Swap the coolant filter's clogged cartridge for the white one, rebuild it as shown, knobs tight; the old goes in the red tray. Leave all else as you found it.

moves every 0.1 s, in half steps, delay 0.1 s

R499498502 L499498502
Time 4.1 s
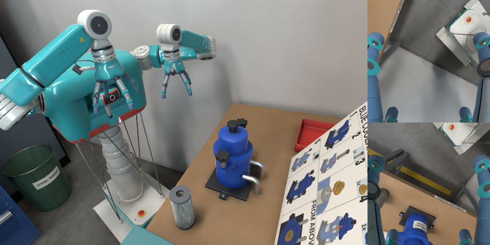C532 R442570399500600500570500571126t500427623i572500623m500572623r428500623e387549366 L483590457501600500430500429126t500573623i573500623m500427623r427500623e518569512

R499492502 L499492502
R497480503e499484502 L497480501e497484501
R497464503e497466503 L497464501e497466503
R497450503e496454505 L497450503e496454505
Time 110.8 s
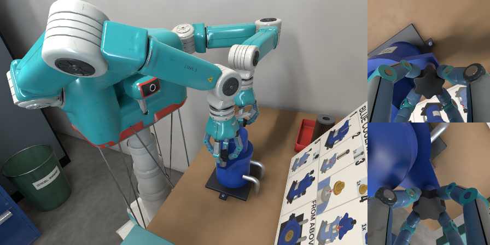C532 R516603365500600500456500410030t500479623i522500623m500523623r478500623e457515342 L537602404500600500528501596030t500522622i522500622m500479622r478500622e573549467

R497496501t501524486i465499477m504467479r531499480 L497496501i470503481m498528483r531503480
Rt501524486i465499477m504467479r531499479 Li470503481m498528483r531503480
Rt501524486i465499477m504467479r531499479 Lt500478487i470503481m498528483r531503480
Rt501524486i465499477m504467479r531499479 Li470503481m498528483r531503480
Rt501524486i465499478m504467479r531499480 Li470503481m498528483r531503480
Rt501524486i466499478m504467479r531499480 Li470503481m498528483r531503480
Rt501524486i465499478m504467479r531499480 Li470503481m498528483r531503480
Rt501524486i465499477m504467479r531499480 Li470503481m498528483r531503480
Rt501518491i474499486m502475487r523499487 Lt500484492i478502489m499521490r523502488
Rt500505498i492500497m501492497r507500497 Lt500495498i493501498m500507498r507501498
R497494501t500499500i501500500m500501500r499500500 Lt500501500i501500500m500499500r499500500
Rt500498500i502500500m500502500r498500500 Lt500502500i502500500m500498500r498500500
Rt500497500i503500500m500503500r497500500 L499498502t500503500i503500500m500497500r497500500
Rt500496500i504500500m500504500r496500500 Lt500503500i503500500m500497500r497500500
Rt500494500i506500500m500506500r494500500 Lm500497500
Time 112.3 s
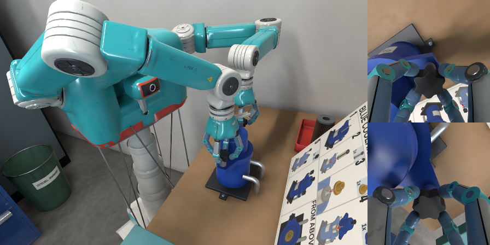C532 R516603365500600500456500410037t500475623i526500624m500526623r475500623e457515342 L537602404500600500528500596036t500526622i526500623m500476623r474500623e573549467

Ri504500500m500504500 Lt500501500m500496500
Rr497500500
Lt500499500
Lm500496500
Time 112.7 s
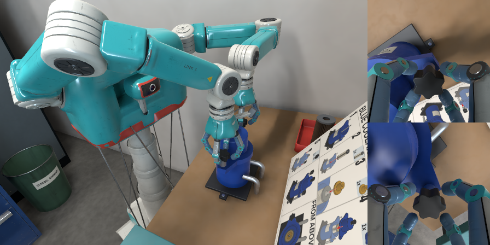C532 R516603365500600500456500410047t500470623i530500624m500530623r470500623e457515342 L537602405500600500528500596039t500527622i527500623m500475622r473500623e573549467

R500494500 L497496501
R500492500500496500500 L498494499
R499488502500482500500 L498490499
R497486501500460500500 L498488499500496500500
R497486501501428498500 L497486501500482500500m500497501
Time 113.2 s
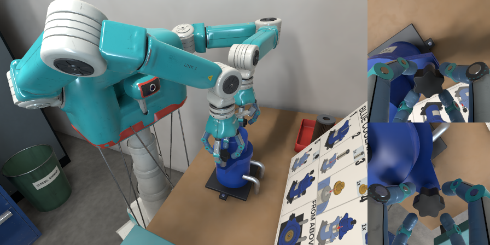C532 R516601365500600500465500406047t500470623i530500624m500530623r470500623e456515341 L537601404500600500528500596040t500526622i527500623m500473622r473500623e573548467

R497490501500402500500e495514482 L499484502500460500500
R499494502498390499500e499518487 L499486502501428498500t500501500i501500500m500498501r499500500
R501496503500388500500 L500490500501400498500t500503500i502500500r498500500
R497496501500388500500e495524481 L497494501500386500500
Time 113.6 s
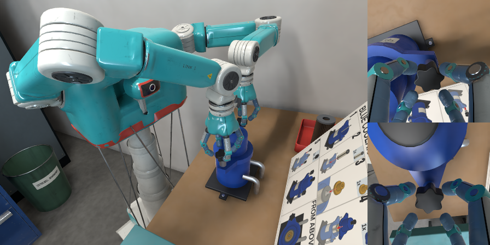C532 R516600366500600500536500407047t500470623i530500624m500530623r470500623e455519337 L537599405500600500488500599043t500527622i528500623m500471623r472500623e573547467

R498496499501388498500 L498496499500384500500t500503501i502500500r498500500
R499498502500386500500e498520488 L499498502500384500500
R499498502500388500500 L499498502500384500500
R499496502500388500500 L499496502500384500500e501494503
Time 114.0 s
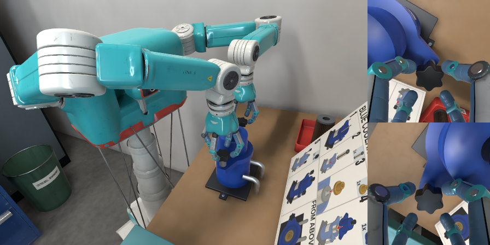C532 R516600365500600500593500463047t500470623i530500624m500530623r470500623e455524334 L537598404500600500417500556047t500530623i530500623m500470623r470500623e573547467

R498496499500388500500e501518492 L499496502500382500500
R498498499500388500500 L499498502500384500500
R499498502500386500500 L499498502500384500500
R499500502500386500500e499518493 L499498502501384498500
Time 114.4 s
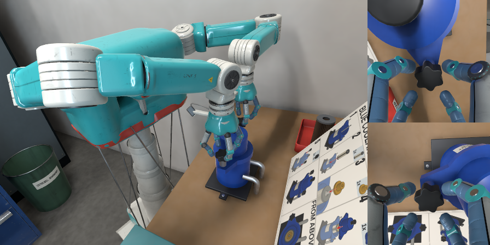C532 R516600365500600500590500544047t500470623i530500624m500530623r470500623e454528332 L537598404500600500403500474047t500530623i530500623m500470623r470500623e573546467

R499496502500388500500 L498496499501384498500
R499496502500388500500e498512495 L497496501500384500500
R499498502500388500500 L499498502498384499500
R499498502501388498500 L499498502501384498500
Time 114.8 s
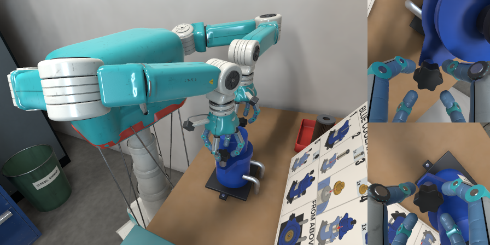C532 R516600365500600500528500596047t500470623i530500624m500530623r470500623e454531331 L537598404500600500456500410047t500530623i530500623m500470623r470500623e573545467

R497498501501388498500e500510496 L499498502500382500500e500492500
R497496501500388500500 L497496501500384500500
R499496502498386499500 L499496502500384500500
R499498502500388500500 L497498501500384500500
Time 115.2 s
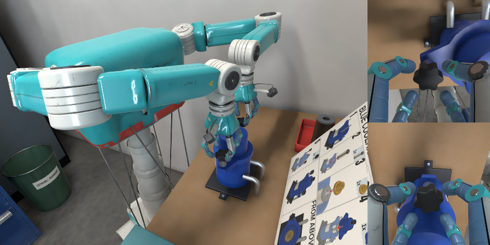C532 R516600365500600500448500585047t500470623i530500624m500530623r470500623e454534330 L537598404500600500540500408047t500530623i530500623m500470623r470500623e573544467

R497498501500388500500e501510498 L498498499501384498500
R497500501500386500500 L497498501501384498500
R499506502501394498500 L499498502500384500500e501494498
R499512502501420498500 L499500502500384500500
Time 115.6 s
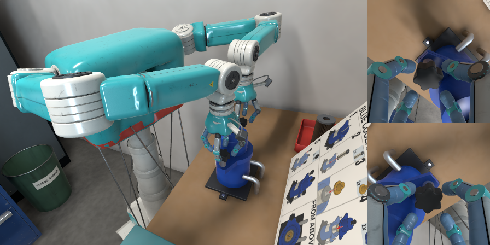C532 R516600365500600500402500519047t500470623i530500624m500530623r470500623e454537329 L537598404500600500595500470047t500530623i530500623m500470623r470500623e573544467

R499512502500448500500 L499504502500390500500
R499506502500476500500 L499512502500418500500
L499514502500448500500
L497508501500476500500
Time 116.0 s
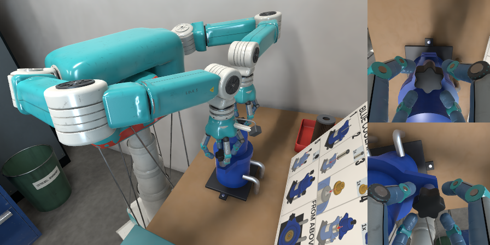C532 R516603365500600500401500487047t500470623i530500624m500530623r470500623e454539329 L537601404500600500592500538047t500530623i530500623m500470623r470500623e573545467

L497500501
hold
L499496502500500500500
Rt500506500i494500500m500495500r505500500 Lt500495500i496500500m500505500r504500500
Rt500512500i488500500m500488500r512500500 Lt500488500i489500500m500512500r511500500
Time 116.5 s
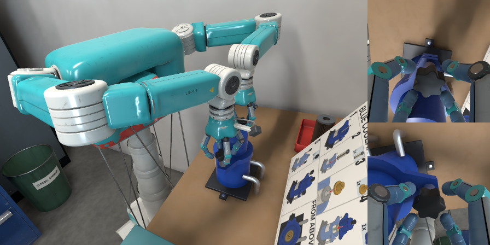C532 R516603365500600500401500487047t500470623i530500624m500530623r470500623e454539329 L537601404500600500590500544047t500530623i530500623m500470623r470500623e573545467

Rt500509499i491500499m500491500r509500500 Li489500500m500511500r511500500
Rt500508497i488500495m500489496r511500496 Lt500496498i494500498m500507498r506500498
Rt500513493i479500489m500482491r519500490 Lt500489494i482500492m500516492r517500492
Rt500518490i473500485m500476486r525500486 Lt500481488i471500482m500527482r529500482
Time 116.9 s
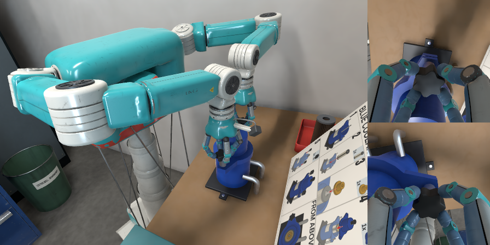C532 R516603365500600500401500487032t500477623i524500623m500523623r477500623e454539329 L537601404500600500590500544032t500523623i525500624m500477624r475500624e573545467

L497498501500510500500t500477487i467500479m500531480r533500479
Rt500518491i473500485m500476487r525500486 L499496502500552500500m500530481r532500480
R497496501500510500500 L499496502500592500500m500529482e500496500
R497496501500552500500e501488503 L499496502498610499500t500479488
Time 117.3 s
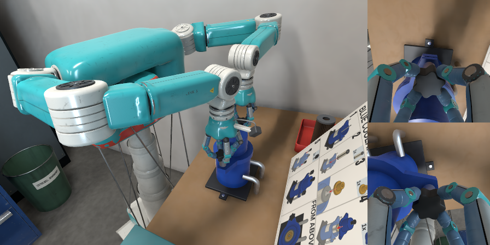C532 R516603365500600500401500488031t500478622i523500623m500522622r478500622e454539329 L537602404500600500598500520029t500522622i524500622m500479622r477500622e573545467

R497496501500596500500 L500496500498612499500
R497496501500616500500t500519490i472500484m500474486r526500485 L500496500500614500500
R497496501499618502500e502486505 L498496499500614500500
R499496502499620502500t500521488i469500481m500472483r529500482 L497496501500614500500
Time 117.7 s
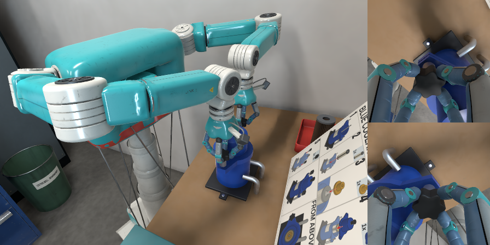C532 R516603365501600501415500553031t500478623i523500623m500522622r478500622e454537330 L537602404500600500581500441029t500521622i524500622m500479622r477500622e573545467

R497496501499620502500t500522487i467500479m500470481r531500480 L498496499500614500500
R497496501500620500500r531500481 L498496499500614500500
R497496501500620500500e502484505 L498496499499614502500
R497496501500620500500 L498496499497614501500
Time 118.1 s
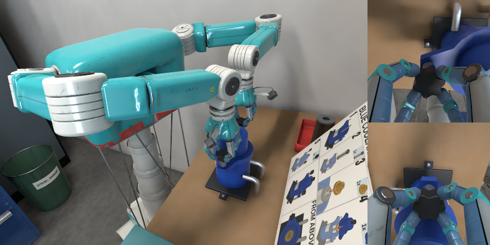C532 R516603365500600500487500599030t500478622i523500623m500522622r478500622e454534330 L537602404500600500511500401029t500521622i524500622m500479622r477500622e573546467

R497496501499620502500 L498496499498614499500e500496500
R497496501499620502500 L498496499500614500500
R498496504500620500500e501482507 L498496499500614500500
R497496503500618500500 L498496499499614502500
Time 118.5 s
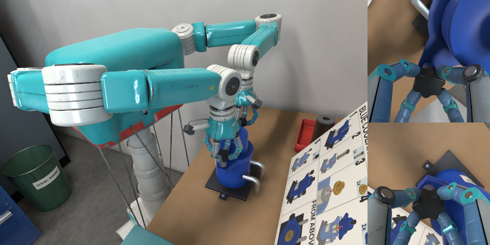C532 R516603365500600500569500573030t500478622i523500623m500522622r478500622e455531332 L537602404500600500433500426029t500521622i523500622m500479622r477500622e573546467

R498496504500618500500 L497496501499614502500
R499496502500620500500e502480510 L497496501500614500500
R499496502500620500500 L497496501498614499500
R498496504500620500500 L497496501499614502500
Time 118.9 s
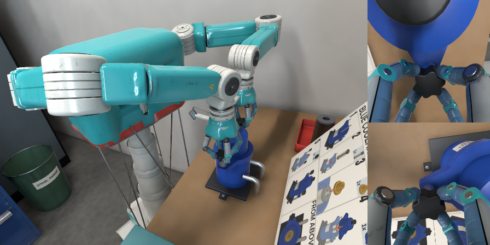C532 R516603365500600500600500493030t500478622i523500623m500522622r478500622e455527333 L537602404500600500400500500029t500521622i523500622m500479622r477500622e573547467

R499496502500620500500e503480512 L497496501500612500500
R499496502500620500500 L497496501500614500500
R499496502500620500500 L496496500500616500500
R499496502500620500500i468499480r531499481e504476517 L497496501502614501500
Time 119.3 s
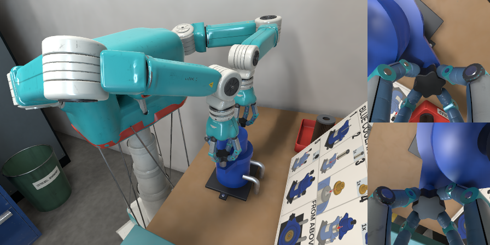C532 R516603365500600500558500419030t500478622i523500623m500522622r478500622e455523335 L537602404500600499433500574029t500522622i523500622m500479622r477500622e573547467

R499496502500620500500 L497496501500614500500
R499496502500618500500 L497496501500614500500
R499496502500608500500e503476519 L497496501500604500500
R499496502500566500500 L499496502500564500500i468501480r532501480
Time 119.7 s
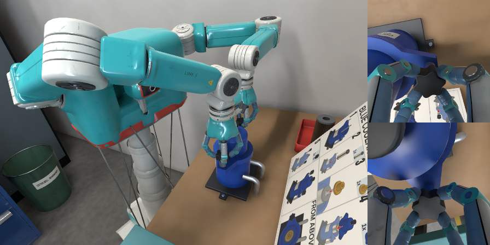C532 R516603365500600500476500403030t500478622i523500623m500522622r478500622e456518339 L537602404500600500510500600029t500522622i523500622m500480622r477500622e573548467

R499496502498524499500 Li468501480r532501480
Li468501480r532501480
R499496502500500500500 Li468502480r532502480
Li468502480r532502480
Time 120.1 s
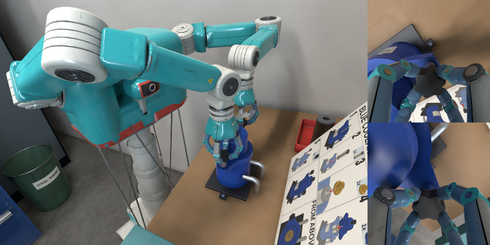C532 R516603365500600500457500410030t500478622i523500623m500522622r478500622e456517340 L537602404500600500528500596029t500522622i523500622m500480622r477500622e573548467

Rt500521489i469499481m500471483r529499482 Lt500480490i469502482m500527484r530502482
Rt500510495i484499493m500485493r516499493 Lt500490496i484501493m500514494r516501493
Rt500499500i500500501m500500501r500500501 Lt500501500i500500501m500500501r500500501
Rt500498500i501500500m500501500r499500500 Lt500502500i501500500m500499500r499500500
R499496502t500498500i502500500m500502500r498500500 Lt500503500i502500500m500498500r498500500
Rt500497500i503500499m500503499r497500499 Lt500503499i503500499m500497499r497500499
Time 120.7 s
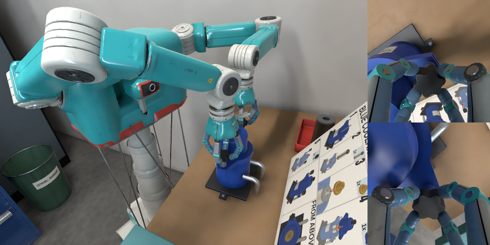C532 R516603365500600500457500410035t500476622i525500623m500524623r475500623e456517340 L537602404500600500528500596034t500525622i526500623m500477623r474500623e573548467

Rt500495500i505500500m500505500r495500500 Lm500497499
Ri505500500m500505500r495500500 Lt500501500
Lt500501500m500496500r498500500
Rt500498500 Lt500502501i502500501m500496501r498500501
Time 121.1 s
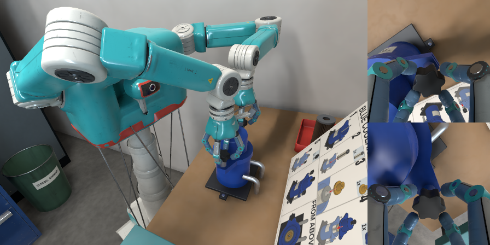C532 R516603365500600500457500410044t500472622i530500623m500529623r471500623e456517340 L537602404500600500528500596039t500527622i528500622m500475622r472500622e573548467

Rt500498501m500501501 Lm500495501
R499496502t500497501 L497496501
R499494502 Lm500495501
R499488502500490500500t500497501 Lm500495501
R497484501500472500500 L498492499m500494501
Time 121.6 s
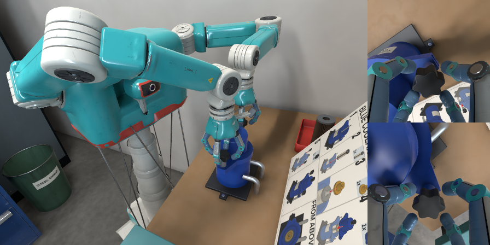C532 R516602365500600500460500408047t500469623i530500623m500530623r470500623e456517340 L537602405500600500527500596042t500529623i530500623m500473622r470500623e573548467

R497486501500444500500t500499500 L498488499500490500500
R498490499500412500500t500501500 L498484499500474500500m500494501
R500492500500394500500e497518486 L497486501500444500500e500486500
R499494502500390500500e498518488 L499488502500412500500m500499500
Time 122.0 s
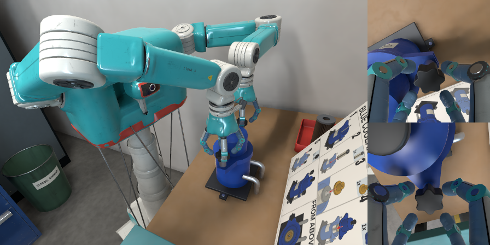C532 R516600365500600500516500401048t500469623i530500623m500530623r470500623e455520337 L537599404500600500506500600048t500529623i530500623m500468623r470500623e573546467

R497496503500386500500 L499492502501390498500t500501500m500502500
R497498501500386500500e497522486 L499496502501384498500
R498498499500388500500 L498496499500384500500r499500500
R500498500500388500500 L499496502500384500500
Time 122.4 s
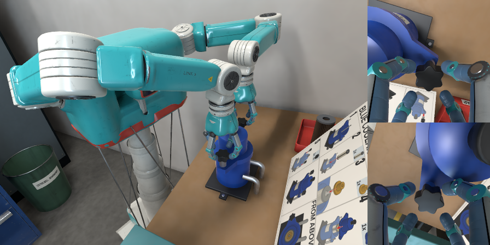C532 R516600365500600500584500446047t500470624i530500623m500530623r470500623e455524334 L537599404500600500431500572047t500530623i530500623m500469623r470500623e573545467

R499498502500388500500e499520491 L499498502500384500500
R499496502501386498500 L499498502500384500500
R499496502501386498500e499514493 L499498502500384500500e500490500
R497498501500388500500 L497498501500384500500
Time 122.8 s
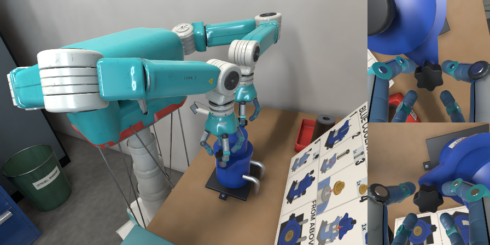C532 R516600365500600500596500526047t500470624i530500623m500530623r470500623e454528332 L537599404499600500400499495047t500530623i530500623m500470623r470500623e573544467

R499498502500388500500 L497496501501384498500
R499498502500388500500e500514496 L499496502501384498500
R499498502500386500500 L499498502500384500500
R497496501498386499500 L499498502500384500500
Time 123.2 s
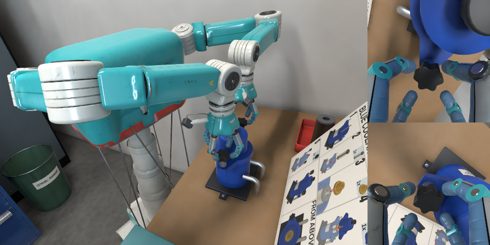C532 R516600365500600500546500589047t500470624i530500623m500530623r470500623e454532331 L537599404500600500438500421047t500530623i530500623m500470623r470500623e573543467

R497496501500386500500e500514496 L497498501500384500500
R500498500500388500500 L498496499501384498500
R499498502500388500500e501508498 L499496502501384498500e497490501
R499498502500386500500 L499498502500384500500
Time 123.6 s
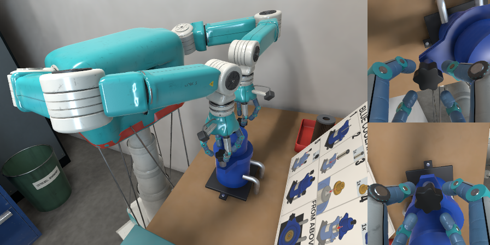C532 R516600365500600500464500593047t500470624i530500623m500530623r470500623e454535330 L537599404500600500520500402047t500530623i530500623m500470623r470500623e573542467

R497496501501386498500 L497496501498384499500
R497498501501386498500e501508498 L497498501501384498500
R499500502500388500500 L499498502500384500500e498490499
R499502502500388500500 L499498502500384500500
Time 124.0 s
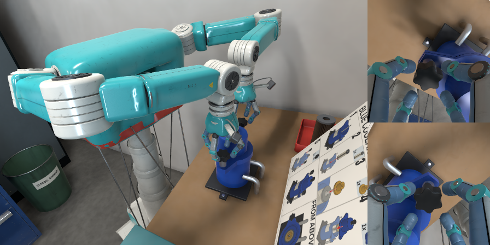C532 R516600365500600500407500536047t500470624i530500623m500530623r470500623e454536330 L537599404500600500587500451047t500530623i530500623m500470623r470500623e573541467

R499506502500406500500 L499498502500384500500
R497514501500434500500 L497504501500384500500
R499512502501462498500 L500508500500402500500
R499504502 L499512502500434500500
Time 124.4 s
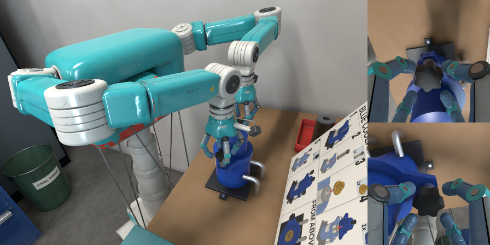C532 R516603365500600500401500485047t500470624i530500623m500530623r470500623e454540329 L537600404500600500596500529047t500530623i530500623m500470623r470500623e573541467

L497510501500464500500
L497504501500486500500
hold
hold
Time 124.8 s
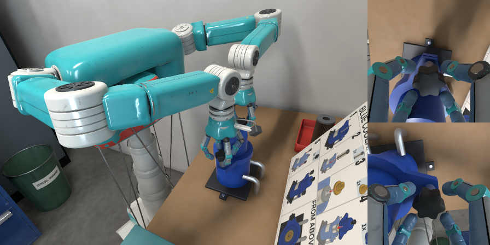C532 R516603365500600500401500484047t500470624i530500623m500530623r470500623e454540329 L537602404500600500590500544047t500530623i530500623m500470623r470500623e573542467

Rt500502500i499500500m500498500 Li499500500m500501500r501500500
Rt500510500i491500500m500490500r508500501 Lt500492501i491500500m500510500r509500500
Rt500512500i488500500m500488500r511500501 Lt500489501i488500500m500512500r512500500
Rt500506500m500494500r511500500 Lt500493500i494500500m500506500r507500500
Ri500500499m500497499r506500499 Lt500494497i489500496m500510496r510500496
Rt500508496i489500495m500489495r510500495 Lt500485492i476500487m500522488r522500488
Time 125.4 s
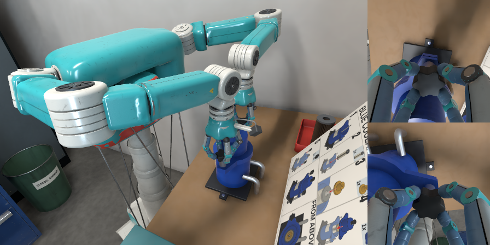C532 R516603365500600500401500484033t500477624i525500624m500524624r476500625e454540329 L537601404500600500590500544034t500524624i524500624m500477624r476500624e573542467

Rt500518491i477500488m500476488r522500488 Lt500483491i474500485m500524486r524500486
Rt500523487i468500482m500469481r530500482 Lt500484492m500522488
Rt500519491i474500487m500474486r525500487 Lt500485492i476500487r523500488
Rt500519491 L499496502500528500500
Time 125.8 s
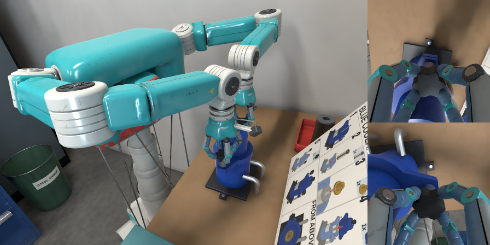C532 R516603365500600500401500484030t500479623i523500623m500522623r477500623e454540329 L537602404500600500590500544031t500522623i523500623m500478622r477500622e573542467

L499496502500574500500t500483491i473500485m500525486r526500486
R497496501500530500500 L499496502500604500500t500485492i475500487m500522488r523500488
R497496501499578502500e501490503 L499496502498612499500i476500487e498496499
R499496502499610502500 L499496502498614499500t500485493
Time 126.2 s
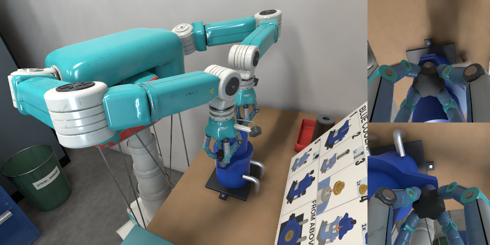C532 R516603365500600501400500500030t500478623i523500623m500522623r477500623e454539329 L537602404500600500599501490031t500522622i523500623m500478622r477500622e573542467

R497496501498620499500t500520490i473500486m500473485r526500486 L500496500500614500500m500522489
R497496501498620499500t500521489i471500484m500471483r528500484e499486502 L500496500500614500500t500483491i473500484m500525486r526500485
R499498502499620502500t500524487i469500482m501469481r530500482 L500496500498614499500t500481490i470500482m500528483r529500483
R497496501499620502500t500525485i466500479m501466478r533500479 L498496499498614499500t500479488i467500479m500531480r531500480
